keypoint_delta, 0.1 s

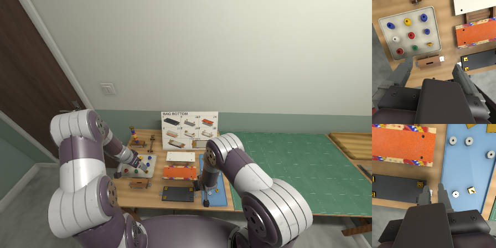R 80 807 327, -9 95 31, 97 0 26, 20. L -273 695 396, 12 97 23, 90 -1 -43, 94. Base. Camera 886, 0 69 72, 100 0 0

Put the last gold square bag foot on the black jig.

R528501495513499509516499496 L500500500500500500500500500 B500500500
